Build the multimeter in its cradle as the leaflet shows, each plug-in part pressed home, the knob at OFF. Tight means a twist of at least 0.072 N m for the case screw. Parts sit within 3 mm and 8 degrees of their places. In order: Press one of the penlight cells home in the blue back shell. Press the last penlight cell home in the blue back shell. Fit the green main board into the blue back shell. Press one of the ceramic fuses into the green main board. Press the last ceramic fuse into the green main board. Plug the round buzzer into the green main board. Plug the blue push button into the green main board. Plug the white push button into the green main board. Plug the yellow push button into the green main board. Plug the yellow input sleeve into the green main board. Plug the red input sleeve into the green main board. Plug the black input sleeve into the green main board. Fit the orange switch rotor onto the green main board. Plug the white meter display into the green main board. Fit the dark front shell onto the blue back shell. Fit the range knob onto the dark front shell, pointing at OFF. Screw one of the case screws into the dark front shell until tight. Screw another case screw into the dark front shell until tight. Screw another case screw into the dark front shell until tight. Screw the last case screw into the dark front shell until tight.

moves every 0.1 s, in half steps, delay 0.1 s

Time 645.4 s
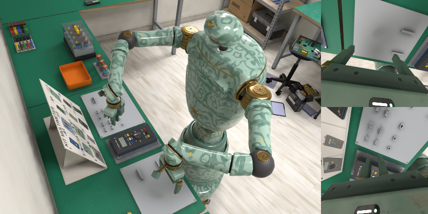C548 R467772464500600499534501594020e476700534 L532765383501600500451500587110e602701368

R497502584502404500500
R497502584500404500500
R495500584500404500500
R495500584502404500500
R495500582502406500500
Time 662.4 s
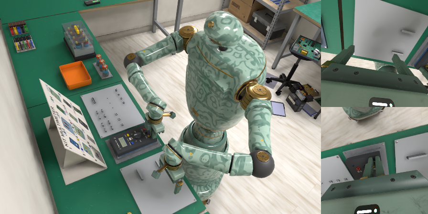C548 R514781450500600501540501408008e485719514 L533765383501600500451500587110e602701368

R501498494500604500500
R500498496500604500500
R498498496500604500500
R498498496500604500500
R496498496500598502500e501484494
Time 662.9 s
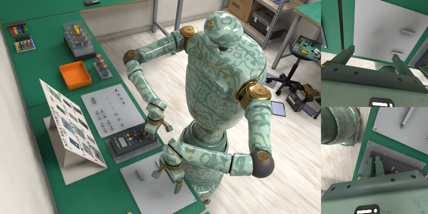C548 R514781448500600500446500416008e484712512 L533765383501600500451500587110e602701368

R498498498500574502500
R498498498500544500500
R500498500498520500500
hold
R500498500500500500500
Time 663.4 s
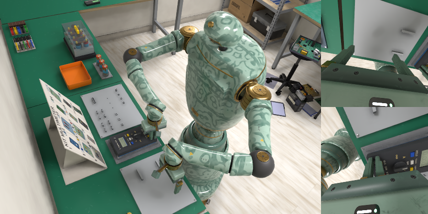C548 R514781448500600500409500459008e484710511 L533765383501600500451500587110e602701368

hold
hold
R502498500500484500511
R502498500500464500500
R504500502500434500500
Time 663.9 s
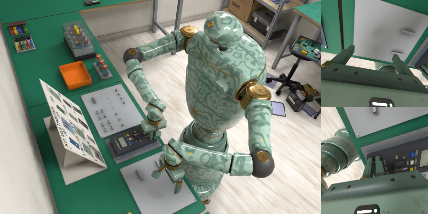C548 R514781447500600500411500455019e484710511 L533765383501600500451500587110e602701368

R506500505500410500500
R503500506500400500500
R503500506500398500500
R503498506500398500500
R501500506500398500500
